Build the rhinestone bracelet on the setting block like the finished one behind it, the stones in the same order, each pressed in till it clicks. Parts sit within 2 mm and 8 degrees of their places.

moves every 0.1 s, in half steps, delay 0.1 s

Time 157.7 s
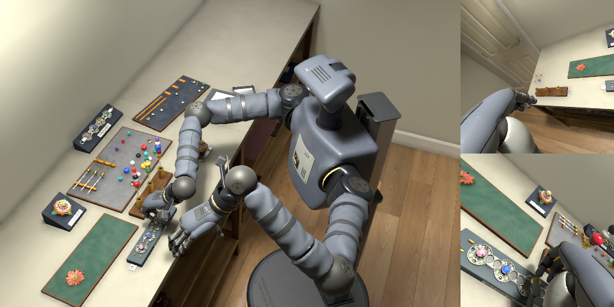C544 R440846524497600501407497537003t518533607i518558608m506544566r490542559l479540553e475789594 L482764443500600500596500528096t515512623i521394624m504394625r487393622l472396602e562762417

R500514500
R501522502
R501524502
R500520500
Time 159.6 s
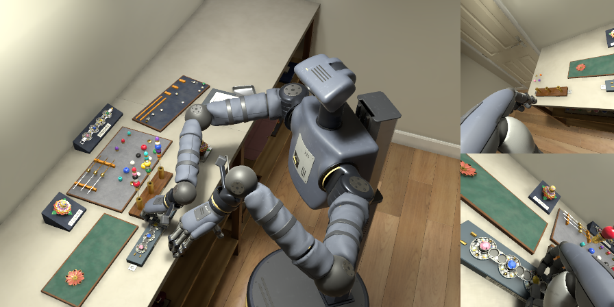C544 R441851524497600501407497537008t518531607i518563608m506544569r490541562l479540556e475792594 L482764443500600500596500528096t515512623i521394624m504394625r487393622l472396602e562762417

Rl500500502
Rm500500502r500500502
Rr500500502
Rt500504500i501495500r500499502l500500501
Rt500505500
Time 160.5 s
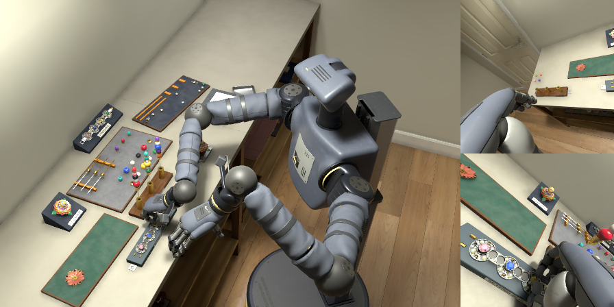C544 R440850524497600501407497537000t518536607i519557608m506543574r490540566l478539560e475791594 L482764443500600500596500528096t515512623i521394624m504394625r487393622l472396602e562762417

Rt500502499i500496499
Rt500503500
R501500502t500504500
R501502502t500504500i500499500
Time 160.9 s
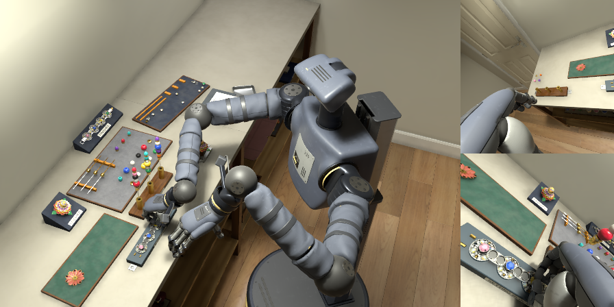C544 R440850524497600501407497537000t518538606i519552608m506543574r490540566l478539560e475791594 L482764443500600500596500528096t515512623i521394624m504394625r487393622l472396602e562762417

R501506502t500500499
R501510502t500502498i500497498m500501499r500500499l501500499
R501514502m500500497r500500497l501500497
R501516502t501508496i501493496m500500497
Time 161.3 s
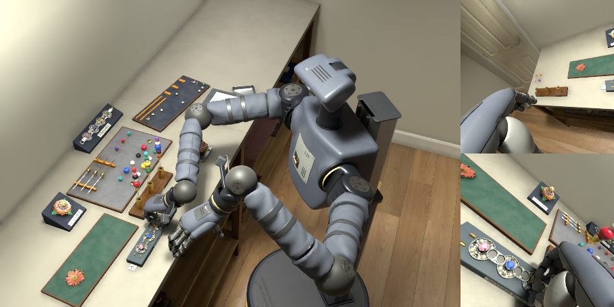C544 R441851525497600501407497537000t518540606i519552607m506543574r490540566l479539559e475791594 L482764443500600500596500528096t515512623i521394624m504394625r487393622l472396602e562762417

R501518502t502513493i503488493m500500497r500500497l500500497
R501518502502500499500t502515492i503486492m500500497r500500497
Rm500500497l501501498
Rm500500497r500500497l501501498
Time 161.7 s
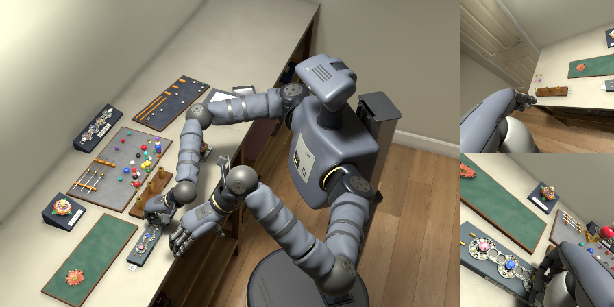C544 R441851525496600501407496537000t517540605i520551606m507544570r491540562l479539556e475792594 L483764444500600500596500528096t515512623i521394624m504394625r487393622l472396602e562762417

Rm500500497l500501498
R501514502
R501502502t502509495i502492495m500500501r499500501l501500500
R501488502t501498500i500504500m500499504r500500502l500500502
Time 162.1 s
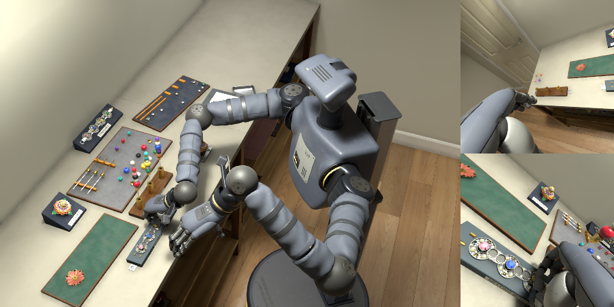C544 R441851525496600501407496537000t517541605i519551606m507544566r491540559l479540553e475792594 L482764444500600500596500528096t515512623i521394624m504394625r487393622l472396602e562762417

R503474505t500490502i498512501m499500507r500501505l500499505
R507460510i498513501r500500504
R516444523500496500500t500492502i499509501r500500504l500499504
R522432540500492500500t500497500m500500502l500500502e495460554
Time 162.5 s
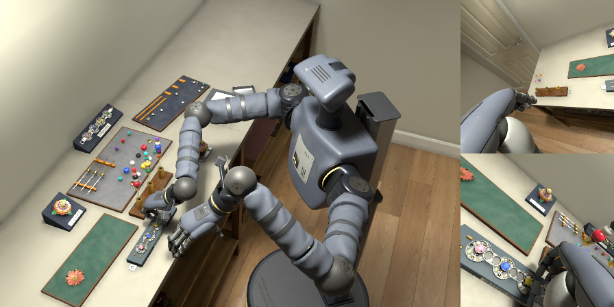C544 R441846526497600501407496537004t518533607i518561607m506543573r490540563l479539558e475790596 L482764443500600500596500528096t515512623i521394624m504394625r487393622l472396602e562762417

R527426556500488500500r500500502e498454568
R532428567500486500500e503458579
R535430572500486500500
R534432575501486497500
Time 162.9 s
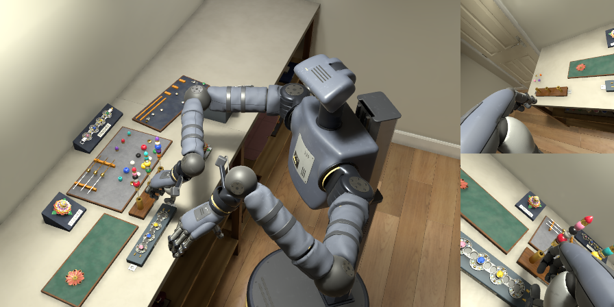C544 R447831537496600501404496529008t518530607i518564607m506543574r490540566l479539560e474781610 L482764443500600500596500528096t515512623i521394624m504394625r487393622l472396602e562762417

R532436580501486497500
R530438583502486499500
R527444587502484499500
R523448589500484500500e550476602
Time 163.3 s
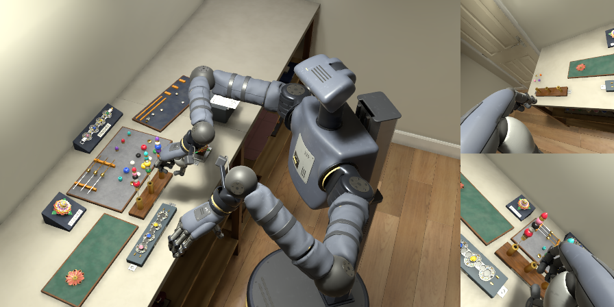C544 R454816554496600501402496519008t518530607i518564607m506543574r490540566l479539560e479775630 L482764443500600500596500528096t515512623i521394624m504394625r487393622l472396602e562762417

R519454593500486500500
R514460598501488497500
R509468600501488497500
R505474602500486500500
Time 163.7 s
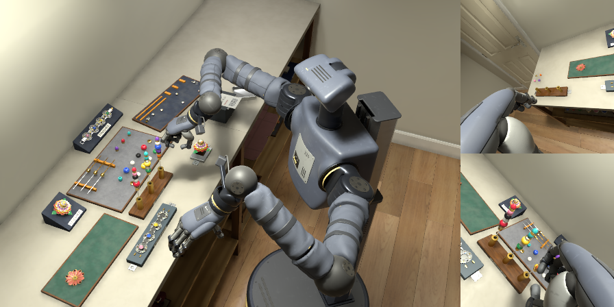C544 R458806574496600500400496508008t518530607i518564607m506543574r490540566l479539560e492772652 L482764443500600500596500528096t515512623i521394624m504394625r487393622l472396602e562762417

R502480604500486500500
R500486605500488500500
R498494606500490500500
R499498607502490499500
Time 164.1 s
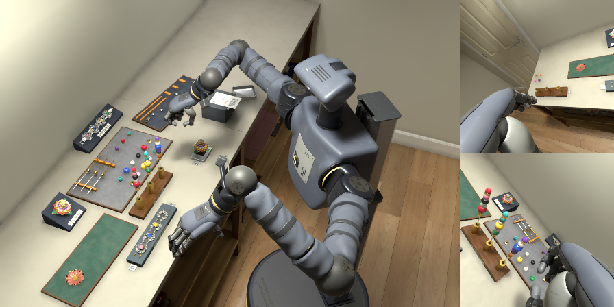C544 R459802597496600500400496498008t518530607i518564607m506543574r490540566l479539560e513775672 L482764444500600500596500528096t515512623i521394624m504394625r487393622l472396602e562762417

R501502606502490499500
R503504606500490500500
R505508606500490500500
R509510605500492500500e588520517 Le502500499
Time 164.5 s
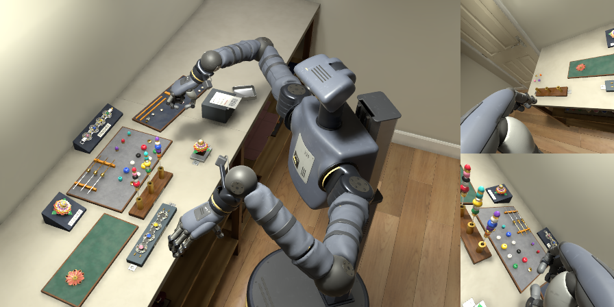C544 R459802621497600499401497490008t518530607i518564607m506543574r490540566l479539560e536779682 L482764444500600500596500528096t515512623i521394624m504394625r487393622l472396602e562762417

R511514604500494500500e581522512
R511516604501494502500e571516503
R513520605502492499500e568514502
R514522602500492500500e560512500
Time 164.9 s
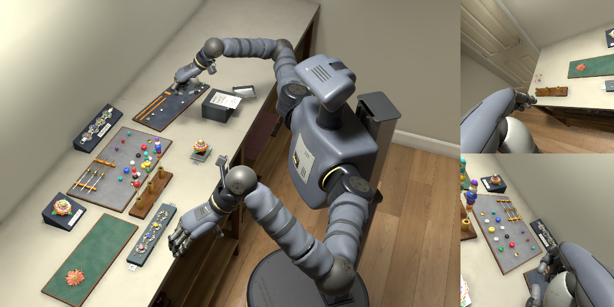C544 R461805644496600499401496485008t518530607i518564607m506543574r490540566l479539560e554782684 L482764444500600500596500528096t515512623i521394624m504394625r487393622l472396602e563761417

R516526601e547512497
R516528601502496499500e538510497
R515532599502494499500e530510497
R517538599e525510497
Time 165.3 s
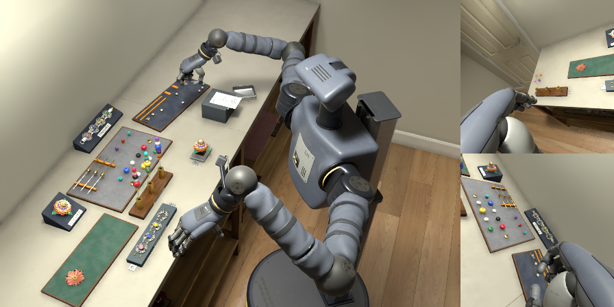C544 R464810666497600499402496480008t518530607i518564607m506543574r490540566l479539560e565785684 L482764444500600500596500528096t515512623i521394624m504394625r487393622l472396602e563762417

R516540597501496502500e516514497
R513542596
R513544594500498500500
R514548593502498499500
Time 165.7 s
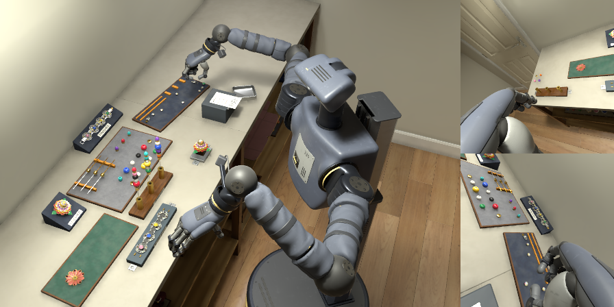C544 R468819688496600499403496477008t518530607i518564607m506543574r490540566l479539560e568788683 L482764444500600500596500528096t515512623i521394624m504394625r487393622l472396602e562762417

R511550590
R511554590500498500500
R512556588
R510558584
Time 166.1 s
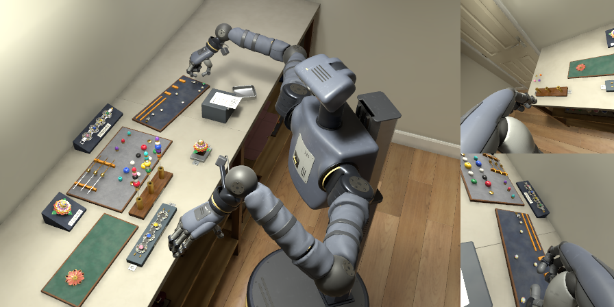C544 R470830708497600498403496476008t518530607i518564607m506543574r490540566l479539560e565789683 L482764443500600500596500528096t515512623i521394624m504394625r487393622l472396602e562762417

R508560576503500501500
R508556563
R507546541
R502534523
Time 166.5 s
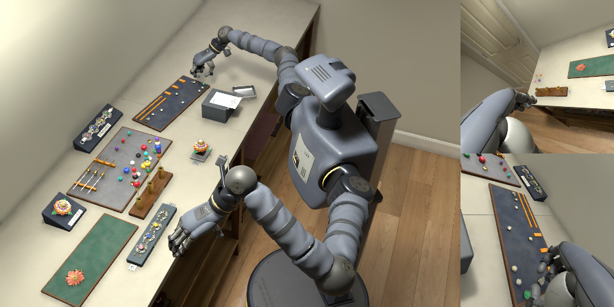C544 R472843725496600498403496476008t518530607i518564607m506543574r490540566l479539560e556790684 L482764444500600500596500528096t515512623i521394624m504394625r487393622l472396602e562762417

R500518509
R501504502
hold
hold
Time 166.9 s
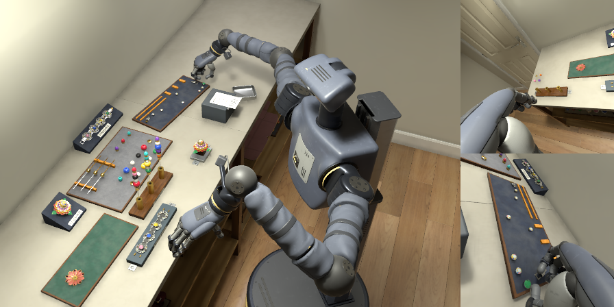C544 R473848728496600499403496476008t518530607i518564607m506543574r490540566l479539560e553791683 L482764444500600500596500528096t515512623i521394624m504394625r487393622l472396602e562762417

R502512499
R501524497
R500526500
R500524500
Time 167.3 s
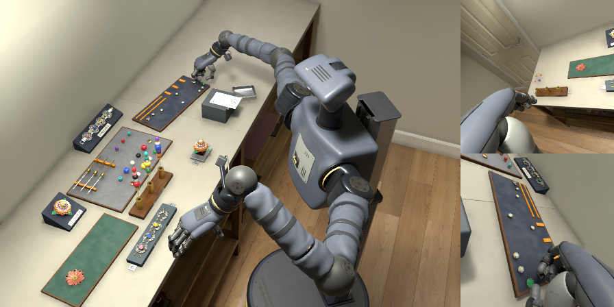C544 R473850727496600499403496476008t518530607i518564607m506543574r490540566l479539560e553792683 L482764444500600500596500528096t515512623i521394624m504394625r487393622l472396602e562762417

R500518500
R500512500
R500506500
hold
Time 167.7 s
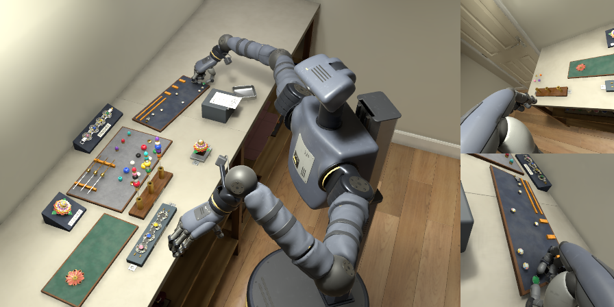C544 R473855727496600499403496476008t518530607i518564607m506543574r490540566l479539560e552793683 L482764444500600500596500528096t515512623i521394624m504394625r487393622l472396602e562762417

hold
Rt500504500i500496501
Rt500505500
Ri500495500
Ri501494500
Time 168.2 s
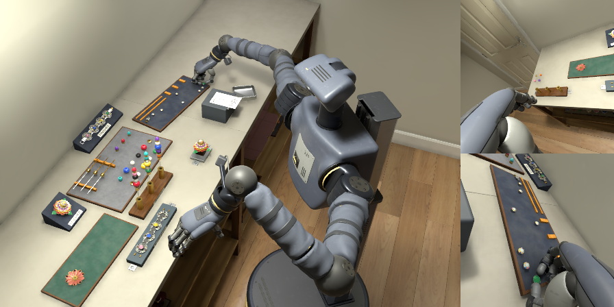C544 R473855727496600499403496476004t518533607i518562608m506543574r490540566l479539560e552793683 L482764444500600500596500528096t515512623i521394624m504394625r487393622l472396602e562762417

Rt500497499i500498499
Rt500500498i500497498m500500498r500500498l500500499
R500502500t500502498m500500497r500500497l501500497
Rt501503499i501496498m500500497
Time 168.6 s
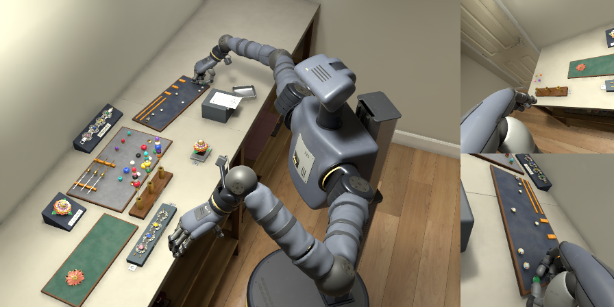C544 R473855727496600499403496476003t517533606i518559608m506543574r490540566l478539559e552793683 L482764443500600500596500528096t515512623i521394624m504394625r487393622l472396602e562762417

Rm500500497r500500497l501500497
Rm500500497r500500497
Rt500503499m500500497l500500498
R500500500m500500497r499500497l500500498
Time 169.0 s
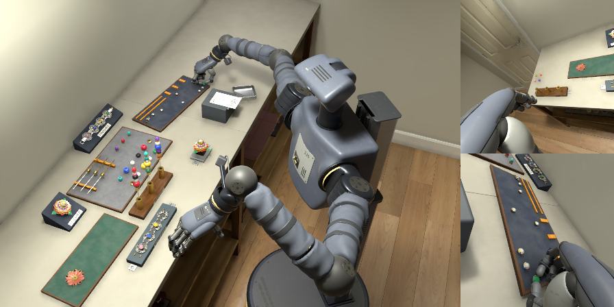C544 R473855727496600499403496476002t518533606i519559608m506543570r491540562l479539556e552793683 L482764443500600500596500528096t515512623i521394624m504394625r487393622l472396602e562762417

R500496500
R500490500m500500497r500501498l500501498
R500478496
R500466487
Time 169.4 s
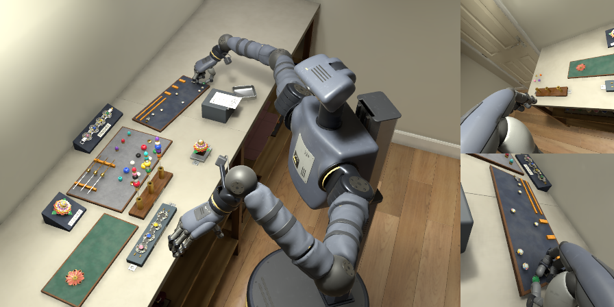C544 R473854727496600499403496476002t518533606i519558608m506543566r490540559l479540553e552793683 L482764444500600500596500528096t515512623i521394624m504394625r487393622l472396602e562762417

R498450468m500501499r499501499l500501499e534498501
R495438449
R492432433
R490436420
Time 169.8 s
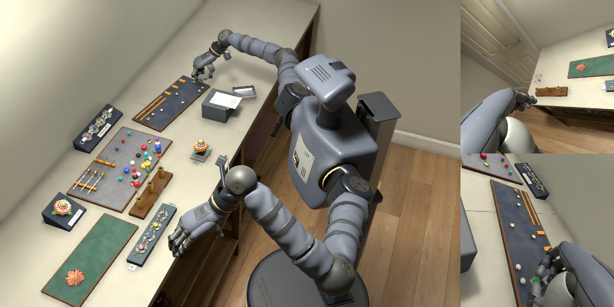C544 R472843721496600499403496476003t518533606i519558608m506544564r490541558l478541552e559792683 L482764444500600500596500528096t515512623i521394624m504394625r487393622l472396602e562762417

R488442412
R486446407499502498500
R483450406
R482454404498502501500
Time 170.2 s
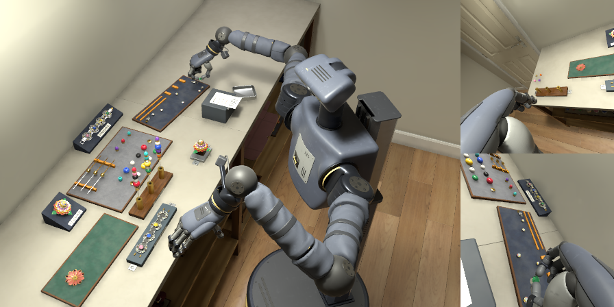C544 R470830702497600500403497476003t518533606i519558608m506544564r490541558l478541552e567788683 L482764444500600500596500528096t515512623i521394624m504394625r487393622l472396602e562762417

R482460404498504501500e504492500
R479462403e492494502
R479464401498504501500e486492503
R478470400e479490503
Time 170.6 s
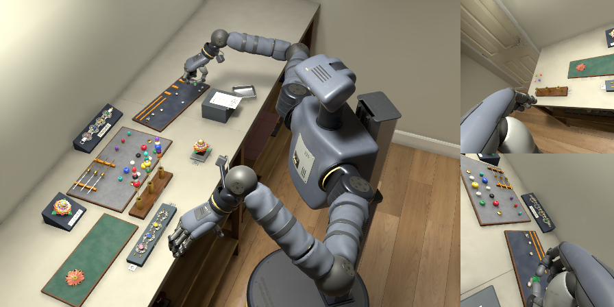C544 R465821681497600500402497479003t518533606i519558608m506544564r490541558l478541552e568786683 L482764444500600500596500528096t515512623i521394624m504394625r487393622l472396602e562762417

R478472400500504500500e469488504
R478474400499506498500e455490504
R480474399497506499500
R480476399498506501500
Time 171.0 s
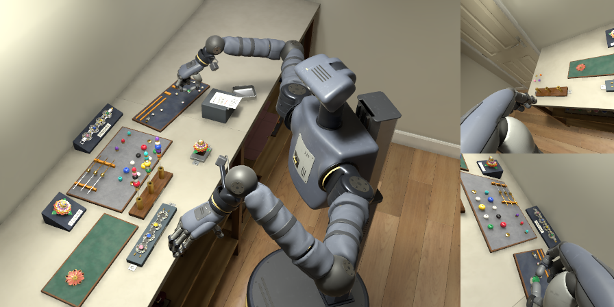C544 R461815659497600500402497482003t518533606i519558608m506544564r490541558l478541552e561783684 L482764444500600500596500528096t515512623i521394624m504394625r487393622l472396602e562762417

R483476397500508500500
R488478397500508500500
R490478398500508500500
R494478396500510500500
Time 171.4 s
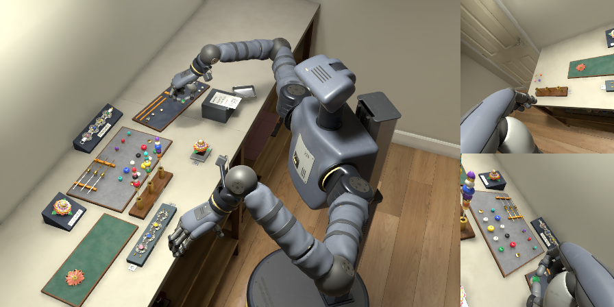C544 R457809637496600500401496487003t518533606i519558608m506544564r490541558l478541552e548781684 L482764444500600500596500528096t515512623i521394624m504394625r487393622l472396602e562762417

R500478395498510501500
R505478395497510499500
R507480396499512498500t500504498i500497499r500501500e401482461
R509486395500512500500e398474450
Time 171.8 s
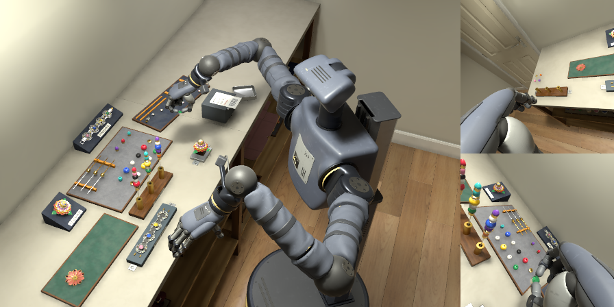C544 R457805614496600500400496495003t518533606i519558608m506544564r490541558l478541552e528778679 L482764444500600500596500528096t515512623i521394624m504394625r487393622l472396602e562762417

R508494394500512500500
R506502395500514500500
R505514395500514500500
R499526398500514500500
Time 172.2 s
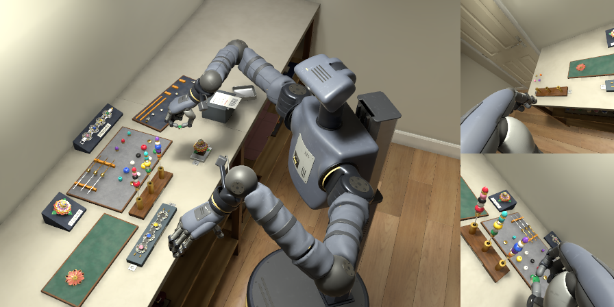C544 R459803591496600500400496505003t518534606i518558608m506544564r490542558l478541552e506773666 L482764444500600500596500528096t515512623i521394624m504394625r487393622l472396602e562762417

R492538402499514498500
R485546405499516498500e427502400
R481554411500516500500e439506403
R478560417499516503500
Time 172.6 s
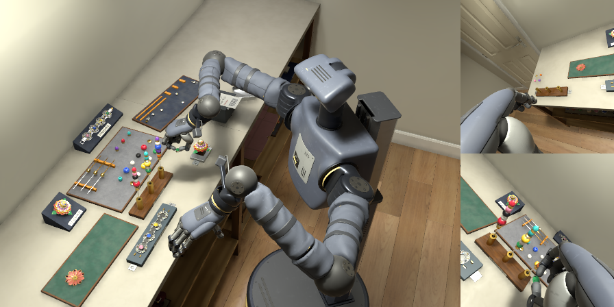C544 R457811569497600501401497516003t518534606i518558608m506544564r490542558l478541552e487773645 L482764444500600500596500528096t515512623i521394624m504394625r487393622l472396602e562762417

R475566421498514501500
R472568425500514500500
R472572429500516500500
R472574434498514501500
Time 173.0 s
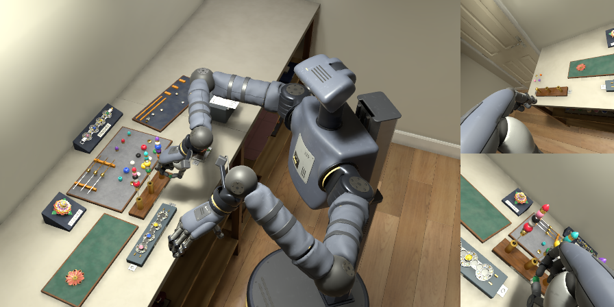C544 R452825551497600501404497527003t518534606i518558608m506544564r490542558l478541552e477778625 L482764444500600500596500528096t515512623i521394624m504394625r487393622l472396602e562762417

R475572443498512501500e490536434
R478568455501510502500e494530443
R485554469
R492536484
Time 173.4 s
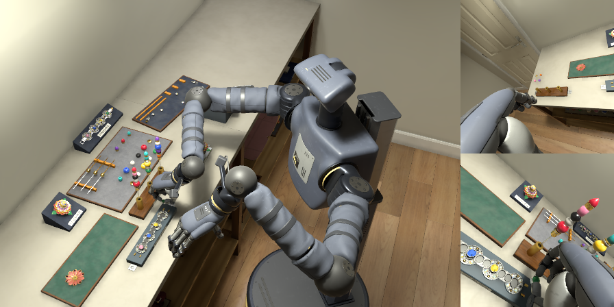C544 R446841538497600502407497537003t518534606i518558608m506544564r490542558l478541552e475786609 L482764443500600500596500528096t515512623i521394624m504394625r487393622l472396602e562762417

R497518495
R498504501498500501500
hold
hold
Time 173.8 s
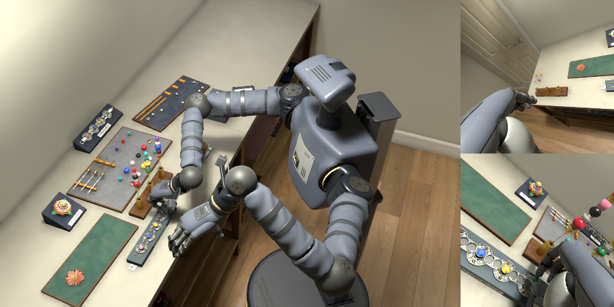C544 R445846536497600502407496537003t518534606i518558608m506544564r490542558l478541552e475789606 L482764444500600500596500528096t515512623i521394624m504394625r487393622l472396602e562762417

R500510500
R500520500
R502522499
R502520499
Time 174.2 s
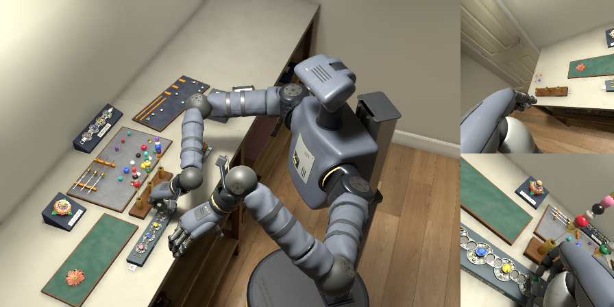C544 R445848536497600501407496537003t518534606i518558608m506544564r490542558l478541552e475790606 L482764443500600500596500528096t515512623i521394624m504394625r487393622l472396602e562762417

R501516502
R501510502
R500506500
R500502500
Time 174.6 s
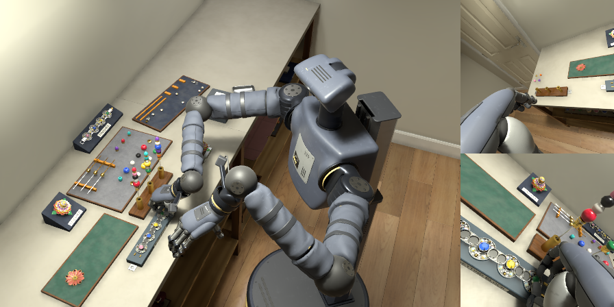C544 R445851536497600501407496537003t518534606i518558608m506544564r490542558l478541552e475792606 L482764443500600500596500528096t515512623i521394624m504394625r487393622l472396602e562762417

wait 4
Rt500501500i500499500
Rt500499500i500501500
Rt500498500i500502500
Rt500497500i500503500
Rt500498500i499504500m500499504r500499502l500499502
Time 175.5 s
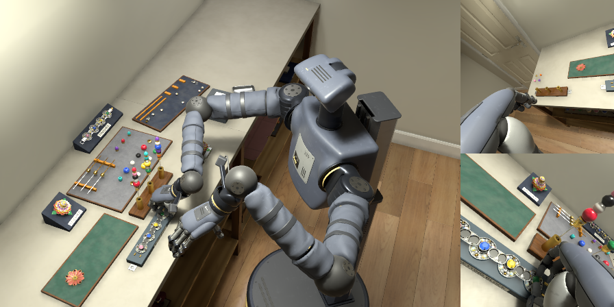C544 R445852536497600501407496537004t517533606i518559608m506544564r490542558l478541552e475792606 L482764443500600500596500528096t515512623i521394624m504394625r487393622l472396602e562762417

Rm500500506r500498504l500499504
Ri500501500m500500506r501497504l500499503
Rm500500505r500498503
R500492500r500500502l501500502
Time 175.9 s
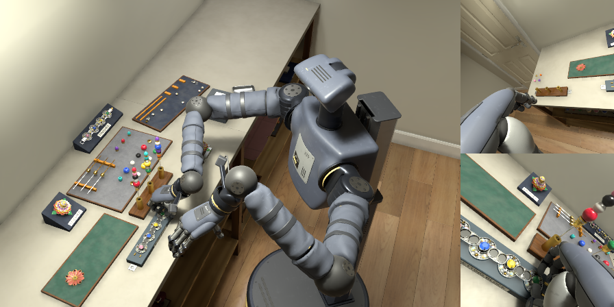C544 R445852536497600501407496537007t517531606i518563608m506544570r490540561l478540555e475792606 L482764443500600500596500528096t515512623i521394624m504394625r487393622l472396602e562762417

R501486502m500500502r500500502
R501490502m500500502r500500502
Rr500500502l500500502
hold
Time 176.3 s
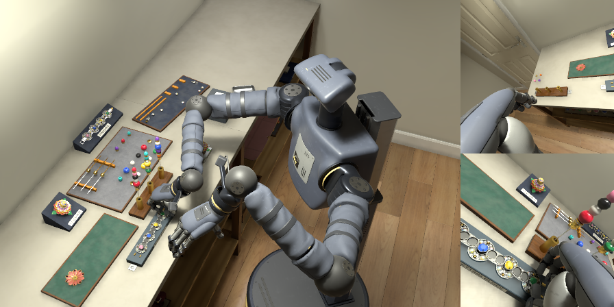C544 R445850536497600501407496537007t517531606i518563608m506543573r490539564l479540557e475792606 L482764443500600500596500528096t515512623i521394624m504394625r487393622l472396602e562762417

Rr500501501
Rt500504501i500495500r500501501l500499501
Rt500505500
Ri501495500
Ri501494500
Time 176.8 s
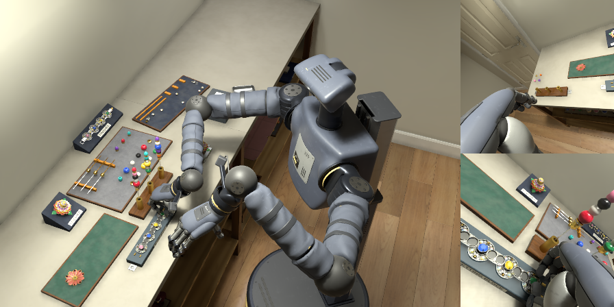C544 R445850536497600501407496537001t517535606i518559608m506543574r490540566l478539559e475792606 L482764443500600500596500528096t515512623i521394624m504394625r487393622l472396602e562762417

Rt500501500i501494500
Rt500501500i500494499
Rt500502500
Rt500503500
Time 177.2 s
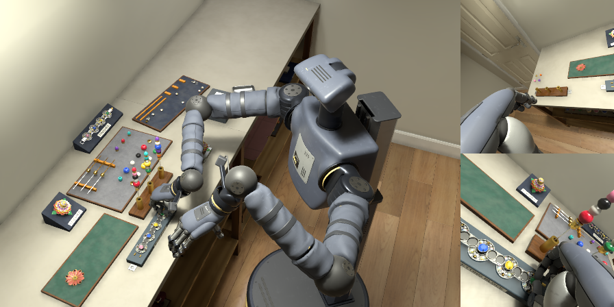C544 R445850536497600501407496537000t517537606i519552608m506543574r490540566l478539559e475792606 L482764443500600500596500528096t515512623i521394624m504394625r487393622l472396602e562762417

Rt500504500i500499500
R501502502t500504500
R503506501t500505500
R503510501t501502498i501497498m500500499r500500499l501500499
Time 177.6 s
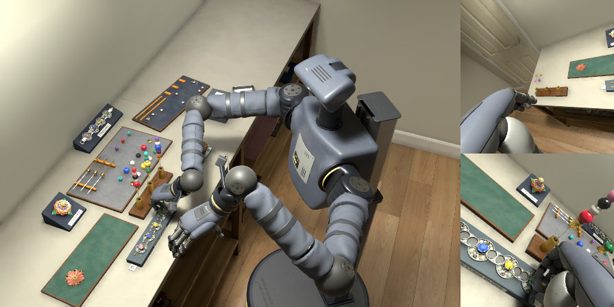C544 R445850536497600501407496537000t517540607i519552608m506543574r490540566l478539559e475792606 L482764443500600500596500528096t515512623i521394624m504394625r487393622l472396602e562762417

R503514501t501504497i501494497m500500497r500500497l501501498
R501518502t502510494i502489494l501500497
R501518502t502515491i503485491m500500497r500500497
R501518502i503486491m500500497r500500497l500500498
